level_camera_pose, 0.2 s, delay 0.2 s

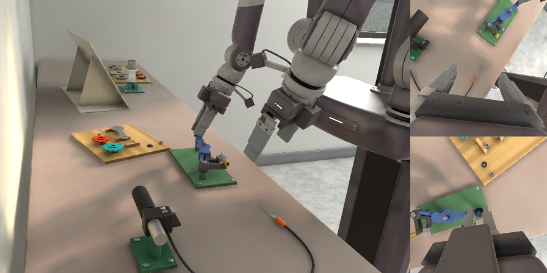R 8 348 1002, -41 91 -10, -21 1 98, 20. L 139 248 670, -22 90 37, 69 -13 72, 94. Base. Camera 419, 3 34 94, 100 -7 0
R502587500459591490479501598020 L535562417478590537569487572094 B500500500

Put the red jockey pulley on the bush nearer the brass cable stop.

R500582500459591490479501598058
